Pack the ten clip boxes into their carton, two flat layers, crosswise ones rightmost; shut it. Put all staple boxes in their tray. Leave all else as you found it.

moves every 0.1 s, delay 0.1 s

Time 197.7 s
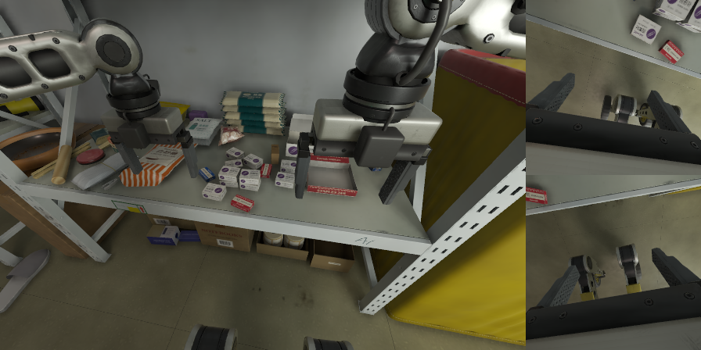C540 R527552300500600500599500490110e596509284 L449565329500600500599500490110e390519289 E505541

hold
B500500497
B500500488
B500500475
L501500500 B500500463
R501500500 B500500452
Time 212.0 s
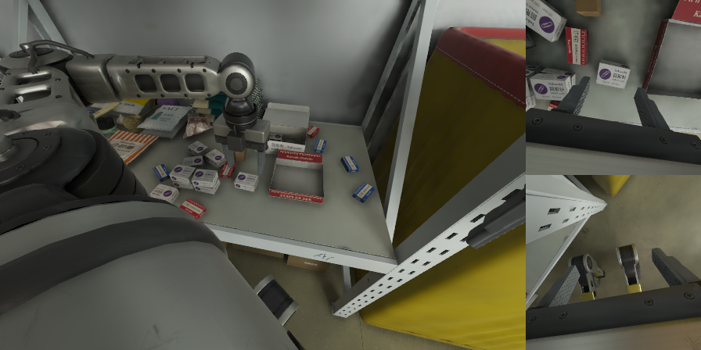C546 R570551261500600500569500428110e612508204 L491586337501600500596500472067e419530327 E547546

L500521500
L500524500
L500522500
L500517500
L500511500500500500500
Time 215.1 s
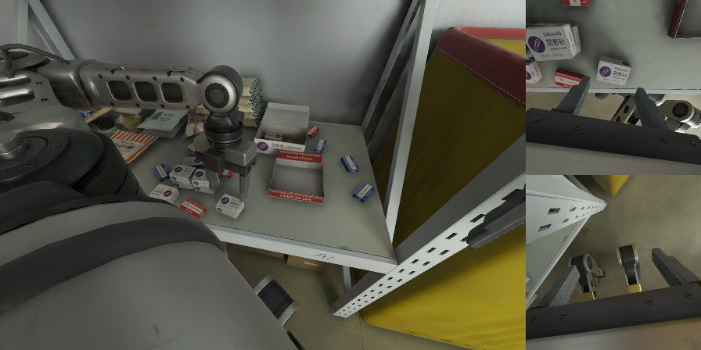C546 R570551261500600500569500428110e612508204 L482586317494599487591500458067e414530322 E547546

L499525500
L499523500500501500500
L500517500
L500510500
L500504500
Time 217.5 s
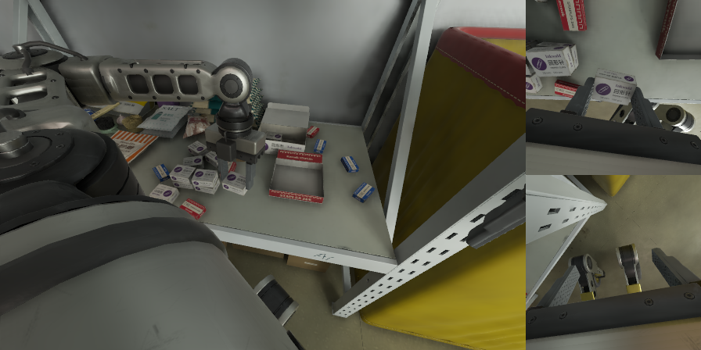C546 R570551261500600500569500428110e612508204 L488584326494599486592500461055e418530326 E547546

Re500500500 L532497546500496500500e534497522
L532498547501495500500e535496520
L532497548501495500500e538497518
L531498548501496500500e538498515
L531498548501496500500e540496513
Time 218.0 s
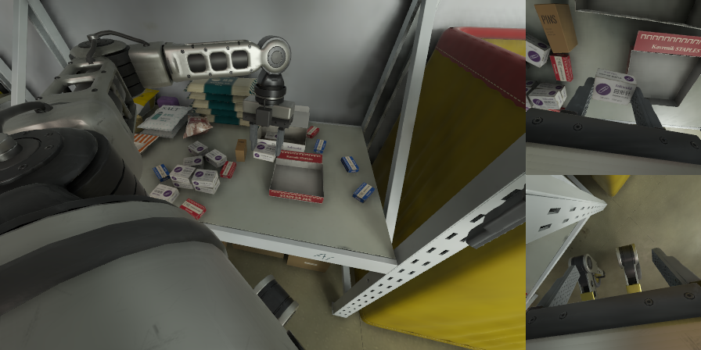C546 R570551261500600500569500428110e612508204 L505582351495599485595500469055e437529338 E547546

L531499548501495500500
L532498548501495500500
L531499546501496500500
L525499539502497500500
L518500529502497500500
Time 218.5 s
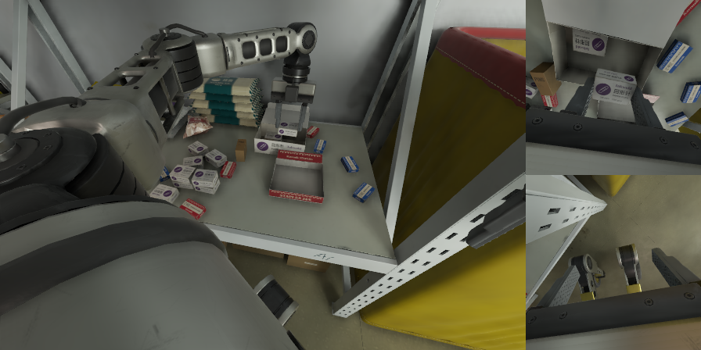C546 R570551261500600500569500428110e612508204 L522581376496599484597500476055e463528343 E547546

L510500516
L503501506
hold
hold
hold
hold
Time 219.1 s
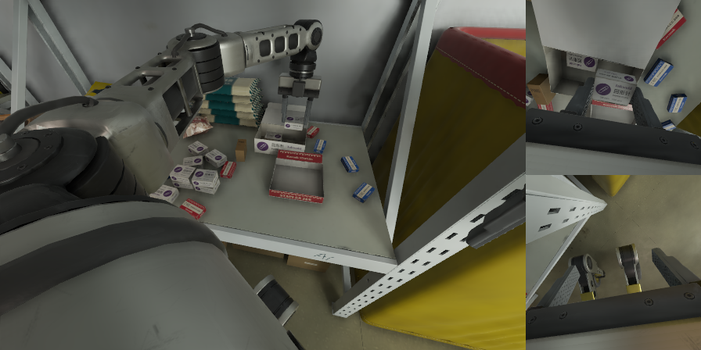C546 R570551261500600500569500428110e612508204 L526581382497599486598500478055e473528343 E547546

L499511500
L499522500
L500527500500501499500
L499525500
L495519501
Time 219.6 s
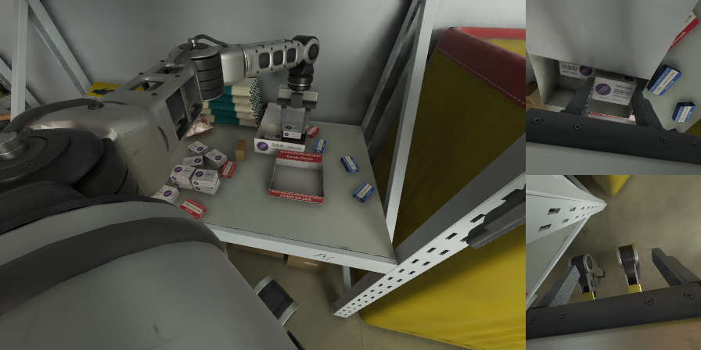C546 R570551261500600500569500428110e612508204 L525590382497599486597500478055e472532343 E547546

L492510503
L489504505
L487501506
L491500504e495496501
hold
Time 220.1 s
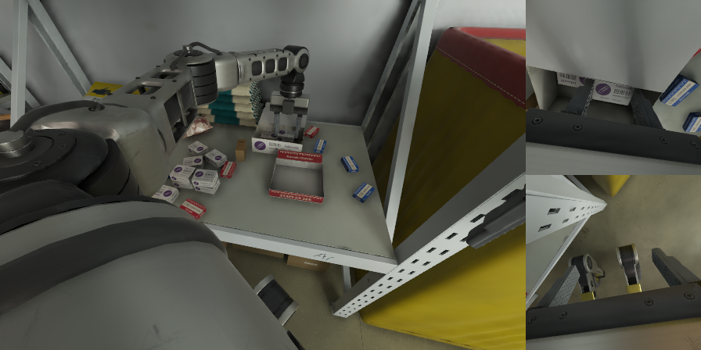C546 R570551261500600500569500428110e612508204 L520594384497599486597499478055e469534343 E547546

L505499499
L511501497
L509505498
L504509499
L501509500
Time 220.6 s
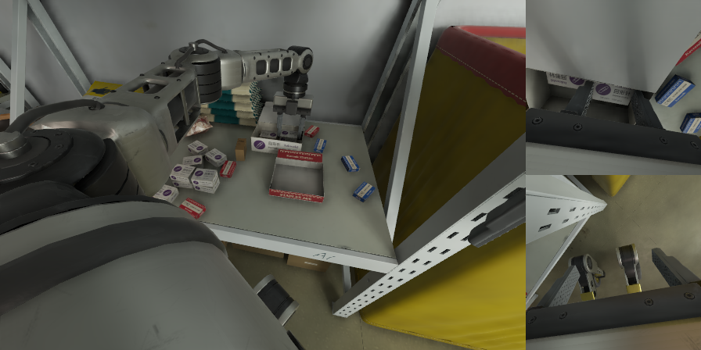C546 R566549266500600500568500427110e607506208 L521594388497599486597500477055e469532348 E547546

L500507500
L500504500
hold
hold
L500500500500500500510
L500500500500500500505
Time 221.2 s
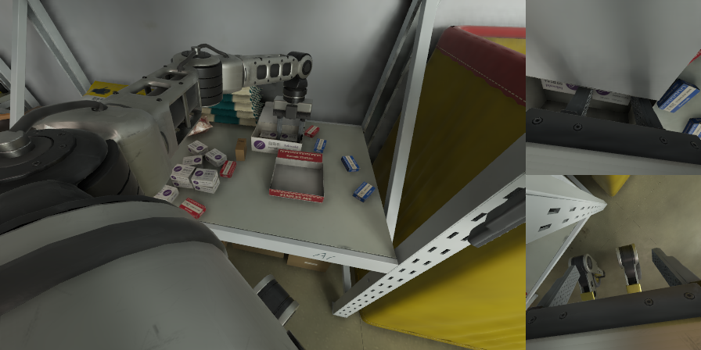C546 R570550261500600500569500428110e612507204 L523597384497599486597500478055e472535343 E547546

hold
hold
hold
hold
L500498500504501504500
L500497500508501507500
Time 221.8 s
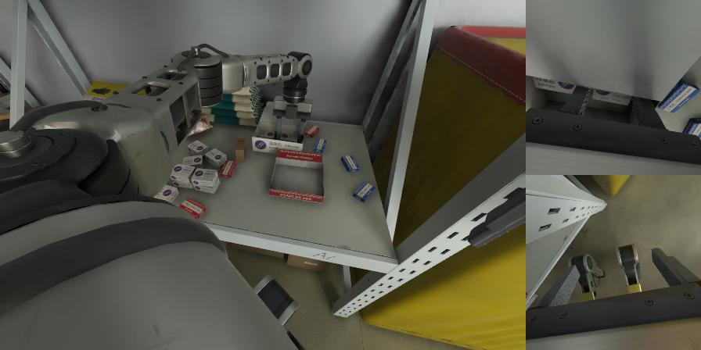C546 R570550261500600500569500428110e612507204 L523597384497599486597500478060e472535343 E547546

L501495500510501509500
L500495500511501509500
L500496500509500507500
L499498500505500504500
L498499500502500502500
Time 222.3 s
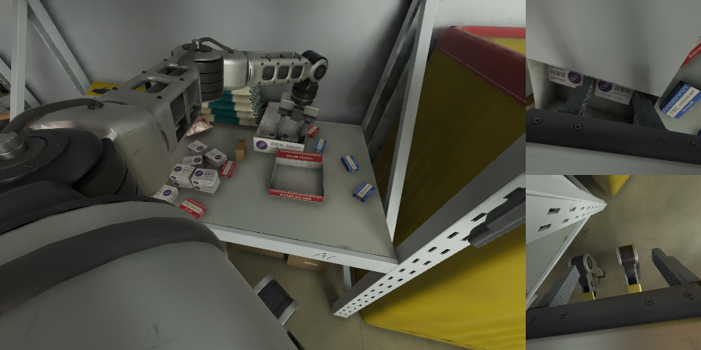C546 R570550261500600500569500428110e612507204 L523595384483598503596518478060e473532343 E547546

L495500501
L492500502
L491500502
L492500502
L493500502
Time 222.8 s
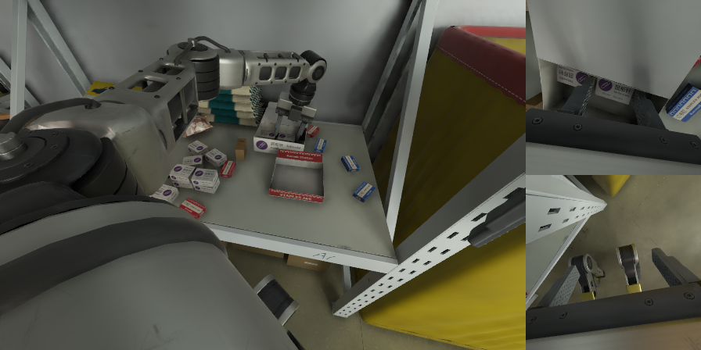C546 R570550261500600500569500428110e612507204 L520595384481598505596520478060e470532343 E547546

hold
hold
hold
L502500499
L504499499
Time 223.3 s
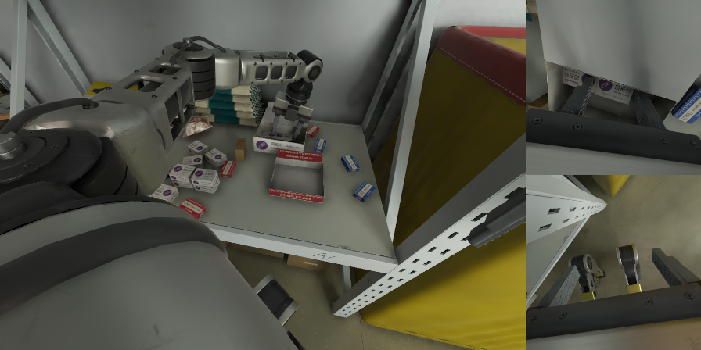C546 R570550261500600500569500428110e612507204 L519595385481598504596520478060e469532343 E547546

L503495499
L501487500
L498474500
L492465499500502500500e489482500
L477470496499505498500
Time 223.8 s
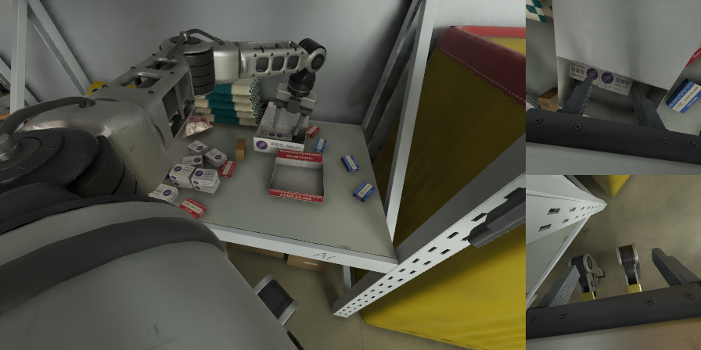C546 R570550261500600500569500428110e612507204 L519587384481598505595520478060e469529343 E547546

L463481493499507497500
L454492492499508497500
L452497492498509496503
L451500492498509496500
L451501491498509497500
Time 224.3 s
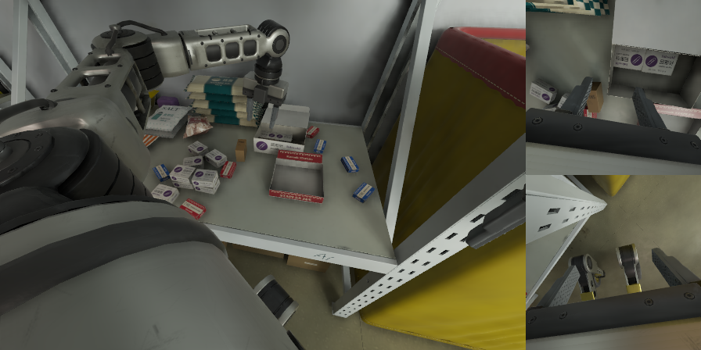C546 R570551261500600500569500428110e612508204 L497580380488599505592513464063e445527341 E547546

L451501491498509497500
L451500491498509496500
L451500491497509497500
L451500491497509497504
L451502491498509497500
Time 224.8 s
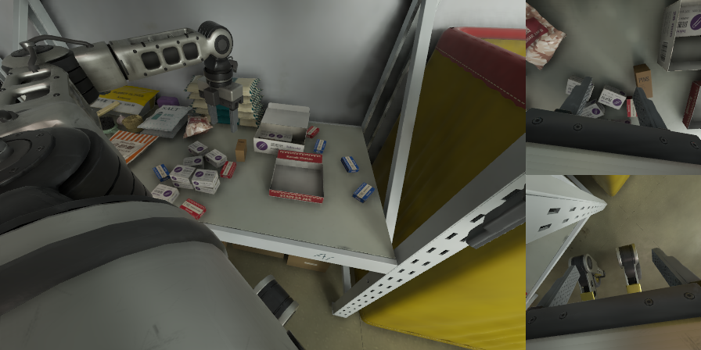C546 R570551261500600500569500428110e612508204 L470580375495600503585506448063e420530328 E547546

L452504492498508497504
L463512494498507498500e481506477
L475518496498505499500e489507485
L487513497
L496504499
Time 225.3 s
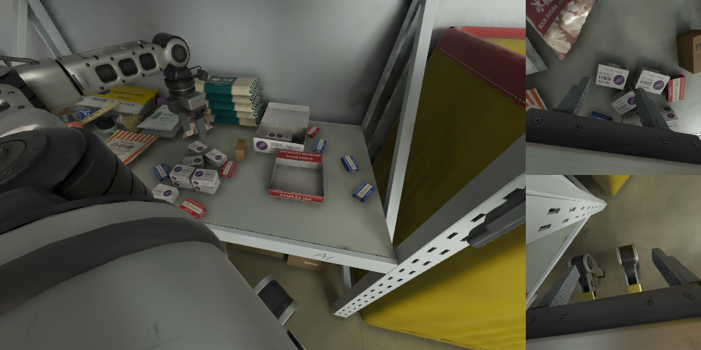C546 R570550261500600500569500428110e612507204 L450586372500600500578500437068e407532315 E547546

L500500500500500500500
hold
L500502500
L500511500
L500520500
L500524500
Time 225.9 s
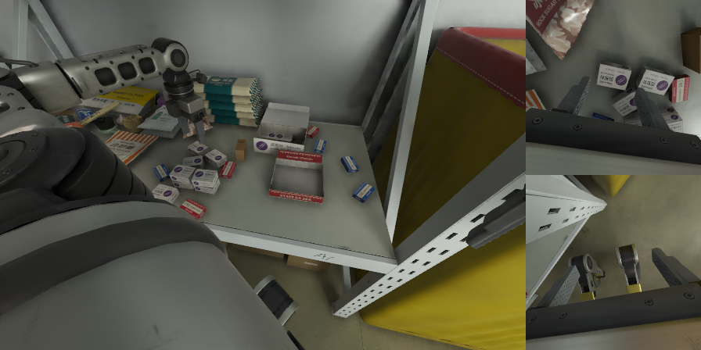C546 R570551261500600500569500428110e612508204 L450588372500600500578500437068e406533314 E547546

L500523499
L500517500
L500510500
L500505500
hold
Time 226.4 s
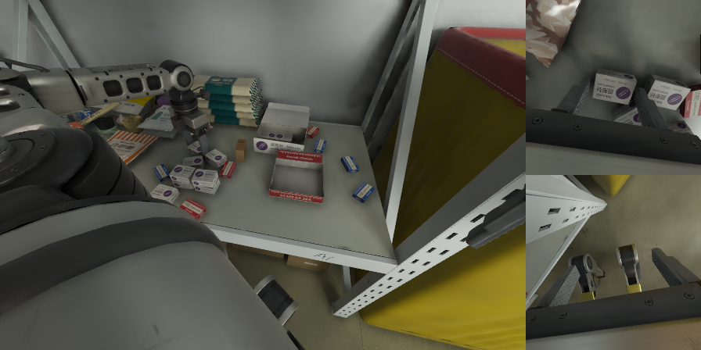C546 R570551261500600500569500428110e612508204 L450598372500600500578500437068e407532315 E547546

hold
hold
L500499500500500500494
hold
L500500500500500500494
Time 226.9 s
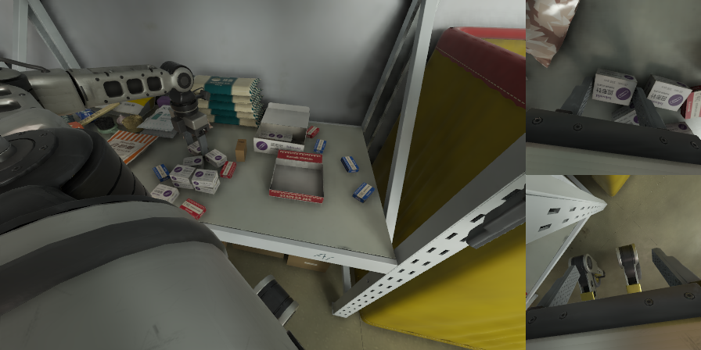C546 R570551261500600500569500428110e612508204 L450599372500600500578500437062e407532315 E547546

hold
L500500500500500500496
L500500500
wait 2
L501487500
L504474500500499500500
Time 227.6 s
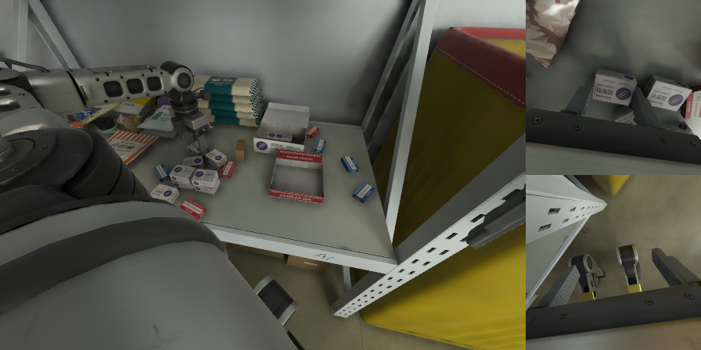C546 R570551261500600500569500428110e612508204 L450599372500600500578500437055e407532315 E547546

L514467501500497500500
L527468502500494500500
L540478503500491500500
L548489504500489500500
L550495504500489500500
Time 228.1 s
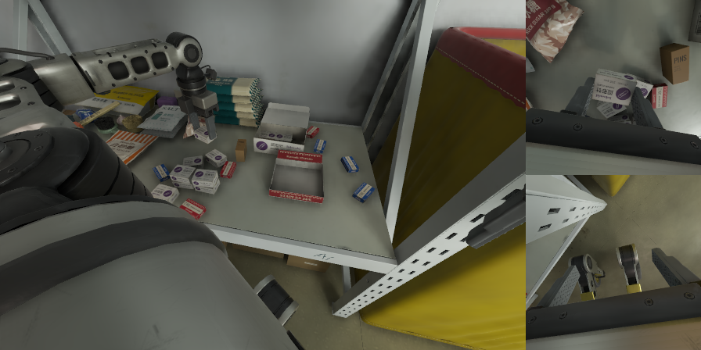C546 R570551261500600500569500428110e612508204 L461584372500600500583500444055e411531320 E547546

L551497504500489500500
L551497504500488500500
L551497503500488499500
L551496503500489499500e538493520
L549497504500489500500e540493518
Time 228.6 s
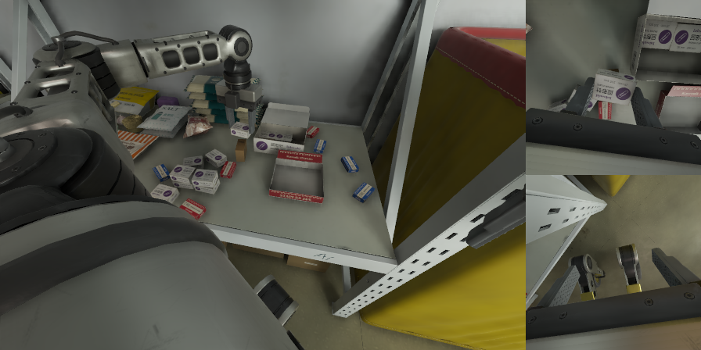C546 R570551261500600500569500428110e612508204 L489582374500600500593500464055e429529334 E547546

L540497504501491500500e533495513
L529498502501494500500e524497508
L515498501500497499500
hold
L500500500
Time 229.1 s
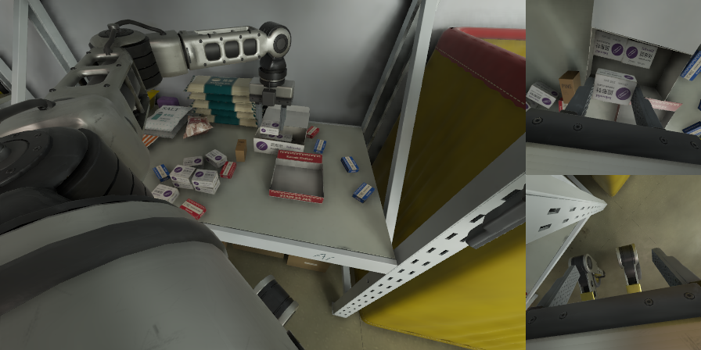C546 R570551261500600500569500428110e612508204 L508581376500600500597500477055e445526340 E547546

hold
L500502500
L500510501
L500520501
L500526500
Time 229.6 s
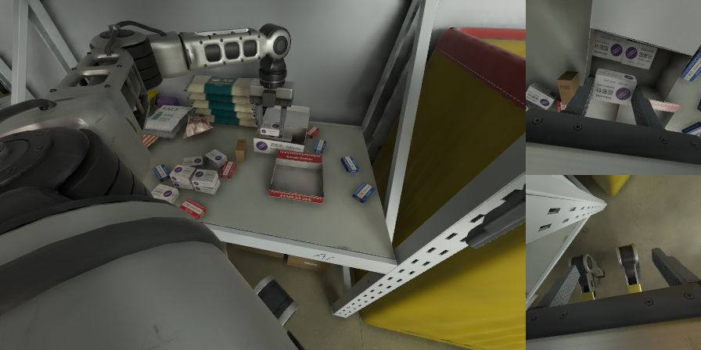C546 R570551261500600500569500428110e612508204 L508583376500600500597500477055e445527340 E547546

L501527500500501500500
L501525501
L500521502
L500514502
L500508501
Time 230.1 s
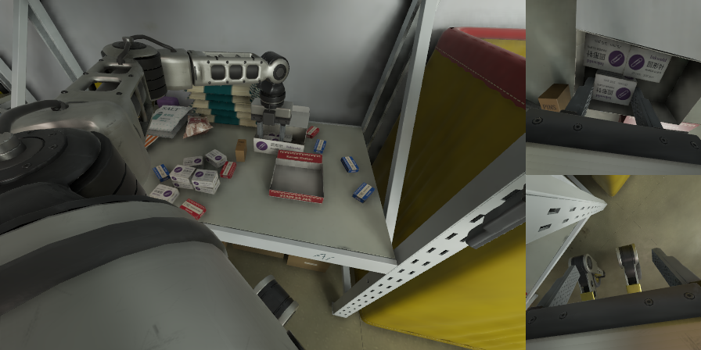C546 R570551261500600500569500428110e612508204 L508596377500600499597500476055e446531341 E547546

hold
hold
hold
L500500500500500500510
L500500500500500500505
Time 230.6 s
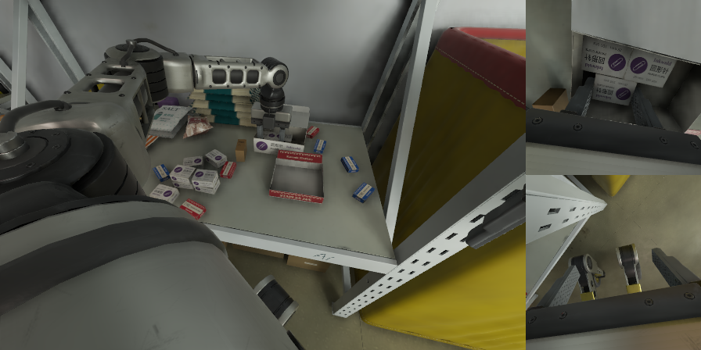C546 R570551261500600500569500428110e612508204 L508598377500600500597500476055e446532341 E547546

hold
hold
hold
hold
L500486500
L500471499
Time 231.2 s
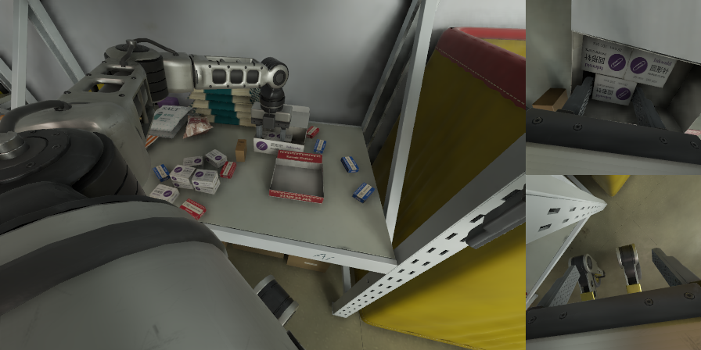C546 R570551261500600500569500428110e612508204 L508598377500600499597500476060e446532341 E547546

L498459498e495486498
L493455496e491486497
L481462487e478489492
L469474477500501500500
L461487471
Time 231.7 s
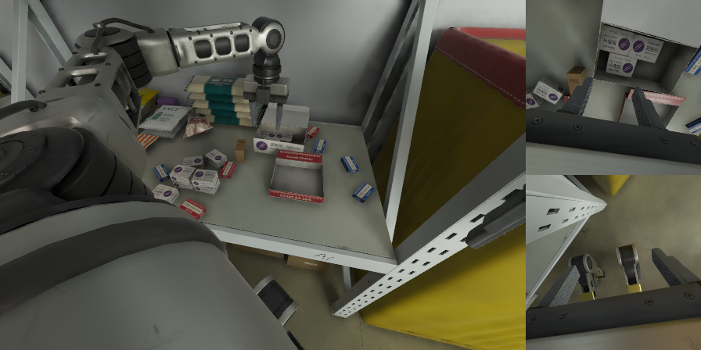C546 R566550266500600500568500427110e607507208 L499576378500600500597500475060e438525345 E547546

L457496468500501501503
L455500467
L456501467499501500500
L456501467499502500500
L455501467
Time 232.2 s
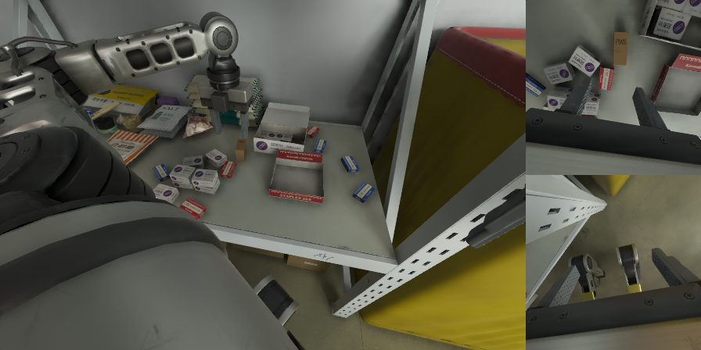C546 R570551261500600500569500428110e612508204 L479575355500600500597500474063e417530325 E547546

L455501467
L456501468499501500504e467514452
L456500467e470508447
L456501467499502500506e473496441
L456505468e478485436
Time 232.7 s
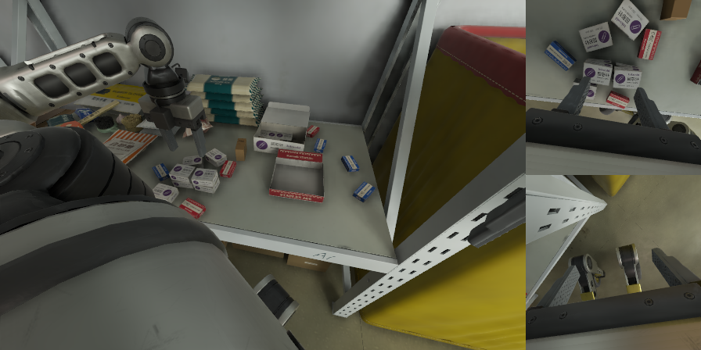C546 R570550261500600500569500428110e612507204 L455574337501600500596499472069e398535300 E547546

L459512471500501501500e486489438
L471523479e493498453
L484531488
L494521495
L498507499
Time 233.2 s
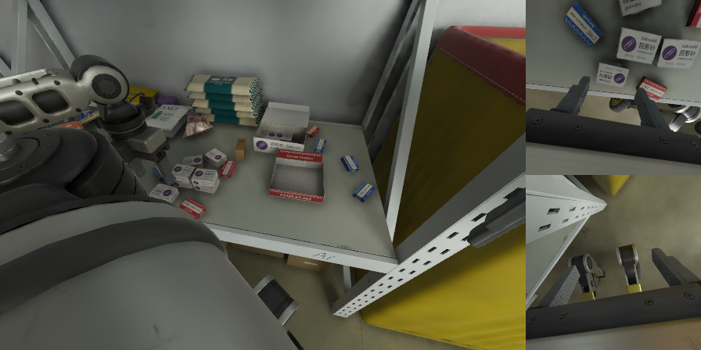C546 R570550261500600500569500428110e612507204 L439585326500600500596500471069e391532272 E547546

hold
hold
L500510500
L500521500
L501525500e500504501
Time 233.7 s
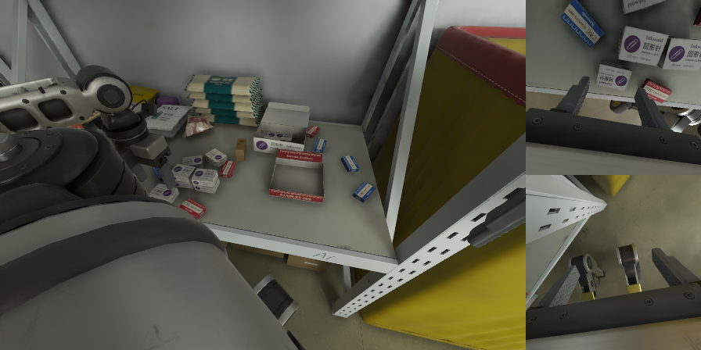C546 R570550261500600500569500428110e612507204 L439589326500600500596500471069e391532272 E547546

L501523500
L500517500
L499510500
L500504500
hold
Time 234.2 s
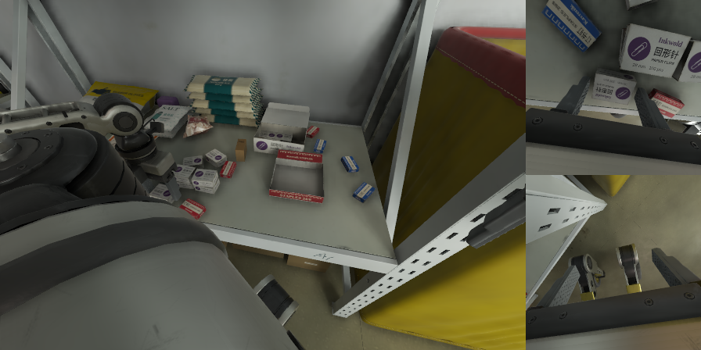C546 R570551261500600500569500428110e612508204 L439598326500600500596500471069e391533273 E547546

L500500500
hold
L500500500500500500494
hold
L500500500500500500494
L500500500500500500494
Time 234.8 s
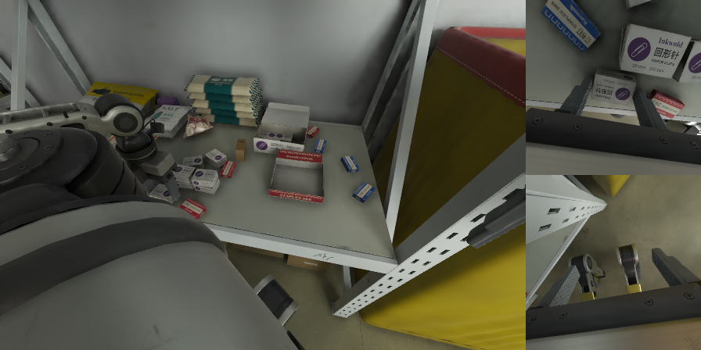C546 R570551261500600500569500428110e612508204 L439598326500600500596500471059e391533273 E547546

L500500500500500500494
L500500500500500500495
hold
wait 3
L500486500
L501471501e499499497
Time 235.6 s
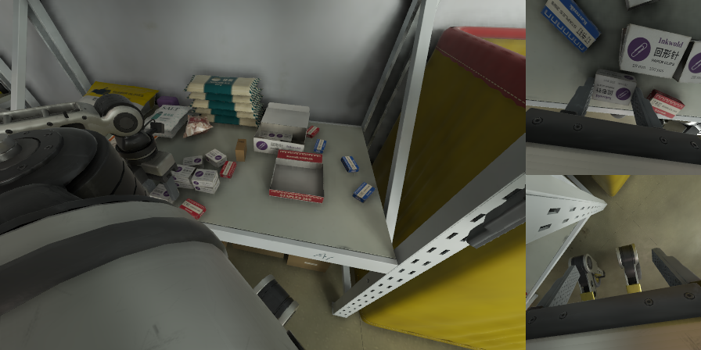C546 R570551261500600500569500428110e612508204 L439598326500600500596500471055e391533273 E547546

L506460503e501499507
L514457507e502497521
L528468515e504496540
L540484523e512496559
L547494527500499500500e519496565
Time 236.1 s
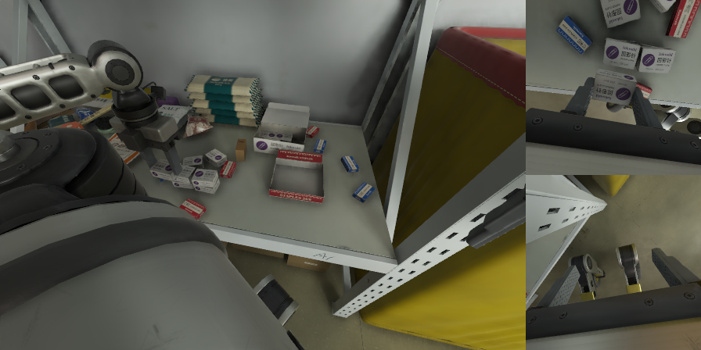C546 R570551261500600500569500428110e612508204 L448579331500600500596500471055e392532281 E547546

L549499527e525497562
L549500527500499500500e529498558
L549500527500499499500
L549500527501499499500
L549500527501499500500
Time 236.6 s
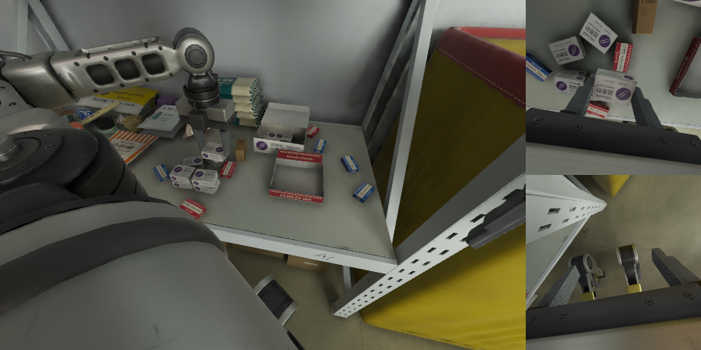C546 R570551261500600500569500428110e612508204 L474579346500600499596500473055e407530314 E547546

L549500527500499500500
L548500527
L548500527501499499500
L548500527e547498524
Re500498500 L548500528501499500500e550497520
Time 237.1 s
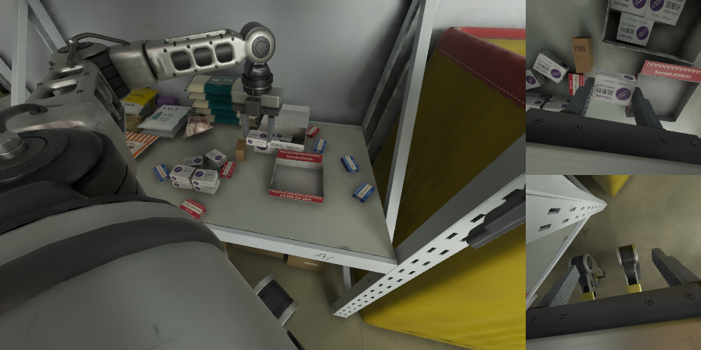C546 R570551261500600500569500428110e612508204 L501579360500600499597500475055e431530335 E547546

L547501527501499500500e550498515
L540504523
L531505519
L517505511
L505502504
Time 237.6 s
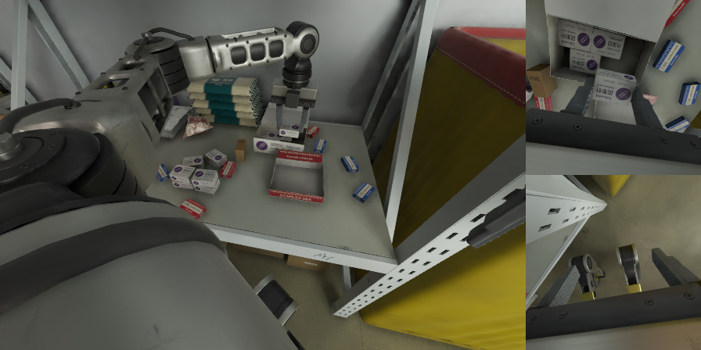C546 R570551261500600500569500428110e612507204 L523580372500600500597500476055e456530343 E547546

hold
L499500500500499500500
hold
hold
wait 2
L500510500
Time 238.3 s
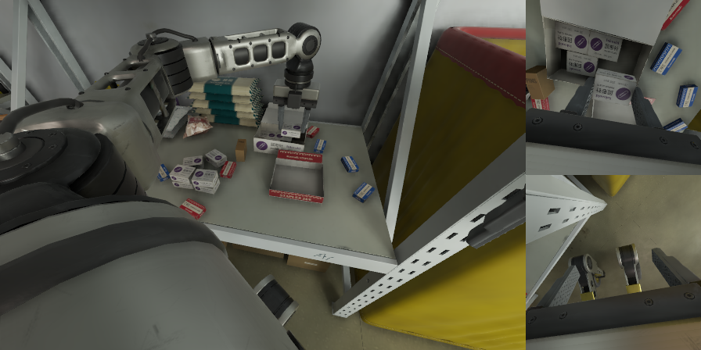C546 R570551261500600500569500428110e612507204 L523581373500600500597500477055e457530343 E547546

L500521500
L500527500
L499526500
L496520501
L492511503
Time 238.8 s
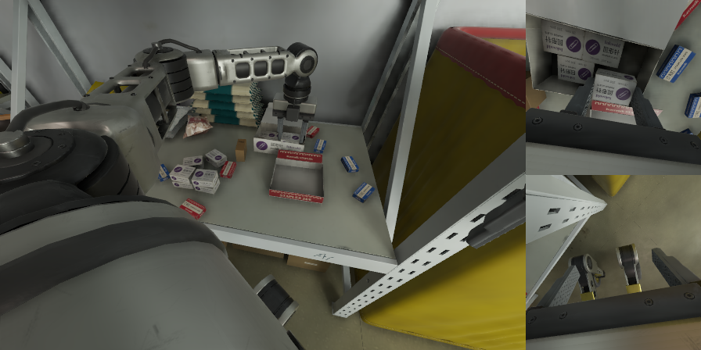C546 R570551261500600500569500428110e612507204 L523591373500600500597500477055e457534343 E547546

L489504504
L487501505
L490500504
hold
L505500498
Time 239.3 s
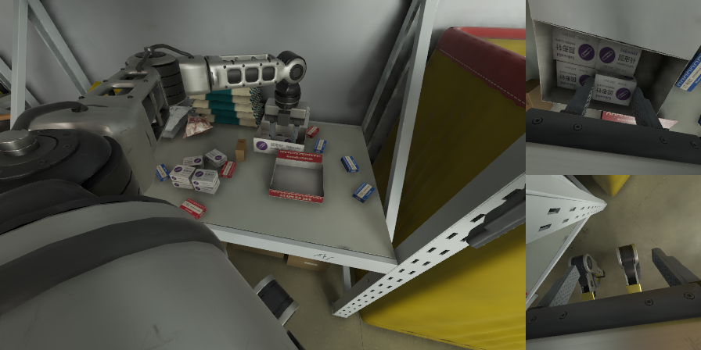C546 R570551261500600500569500428110e612507204 L517594375500600500597500477055e453535342 E547546

L511501497
L509505498
L504508499
L501508499
L501506500e501499500
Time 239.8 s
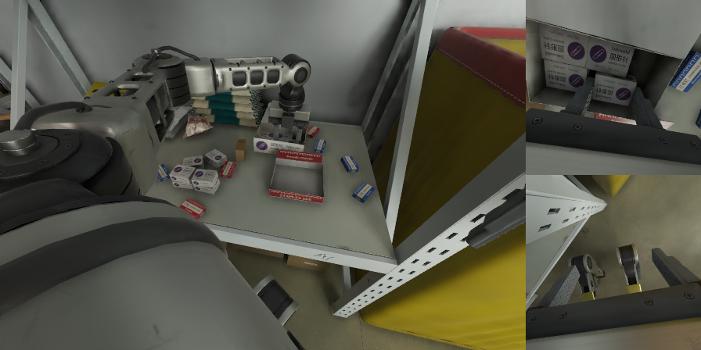C546 R570551261500600500569500428110e612507204 L520596374500600500597500477055e456536343 E547546

L500504500e500497500
hold
hold
hold
L500500500500500500510
